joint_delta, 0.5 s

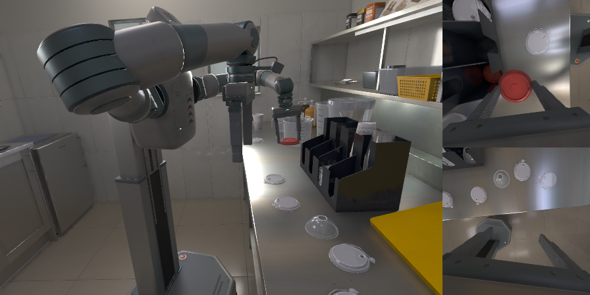R joints 113 63 -90 131 -69 98 -110, 424 -306 303, 0 0 -100, 0 -100 0, 128. L joints 100 57 -104 123 -95 81 -10, 531 301 158, 11 3 -99, -96 -24 -11, 89. Torso joints 755. Base. Camera 543 -890 494, -28 91 -30, 96 27 -6

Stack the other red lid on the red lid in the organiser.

R501501501501501500500500 L510423520311538507385499 B500500500
